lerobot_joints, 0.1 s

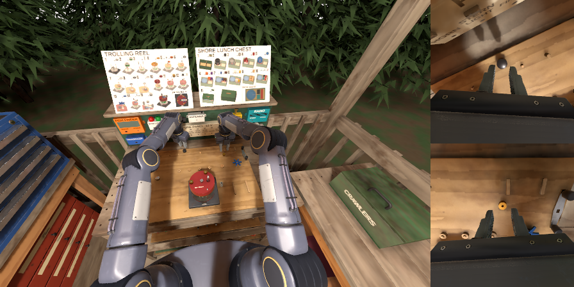R joints -4 66 6 47 -27 72 11, 656 -149 72, 0 0 -100, 9 -100 0, 31. L joints -6 78 13 24 -30 76 -16, 719 104 74, 12 -7 -99, -50 -87 1, 25. Torso joints 565. Base. Camera 56 -11 722, 71 -10 -70, -14 -99 0
{"right_j1.pos": -3.8, "right_j2.pos": 65.8, "right_j3.pos": 6.3, "right_j4.pos": 46.7, "right_j5.pos": -27.3, "right_j6.pos": 72.2, "right_j7.pos": 11.1, "right_grip.pos": 29, "left_j1.pos": -5.6, "left_j2.pos": 77.8, "left_j3.pos": 12.9, "left_j4.pos": 23.9, "left_j5.pos": -30.2, "left_j6.pos": 75.5, "left_j7.pos": -16.2, "left_grip.pos": 23, "t1.pos": 564.9, "forward.pos": 0.0, "left.pos": 0.0, "turn_left.pos": 0.0}

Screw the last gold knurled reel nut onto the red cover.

{"right_j1.pos": -3.6, "right_j2.pos": 66.0, "right_j3.pos": 6.2, "right_j4.pos": 47.0, "right_j5.pos": -27.3, "right_j6.pos": 71.7, "right_j7.pos": 11.1, "right_grip.pos": 29, "left_j1.pos": -5.6, "left_j2.pos": 77.8, "left_j3.pos": 13.0, "left_j4.pos": 23.8, "left_j5.pos": -30.2, "left_j6.pos": 75.6, "left_j7.pos": -16.3, "left_grip.pos": 23, "t1.pos": 564.8, "forward.pos": 0.1, "left.pos": -0.1, "turn_left.pos": 0.0}
